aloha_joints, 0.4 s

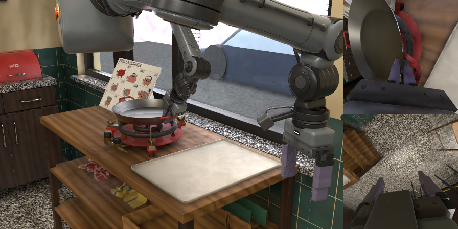R joints -67 90 51 108 -74 -5 108, 336 -519 1117, 0 0 -100, 0 -100 0, 94. L joints 82 27 -136 102 -79 -12 10, 307 347 987, -21 55 -81, 29 -76 -59, 11. Torso joints 649. Base. Camera -124 -1126 1484, 28 91 -30, 95 -30 -1
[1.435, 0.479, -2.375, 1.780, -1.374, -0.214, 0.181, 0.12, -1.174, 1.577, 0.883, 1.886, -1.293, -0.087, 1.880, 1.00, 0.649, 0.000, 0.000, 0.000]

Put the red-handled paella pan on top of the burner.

[1.420, 0.459, -2.378, 1.757, -1.381, -0.212, 0.179, 0.09, -1.175, 1.578, 0.882, 1.887, -1.291, -0.087, 1.881, 1.00, 0.650, 0.000, 0.000, 0.000]
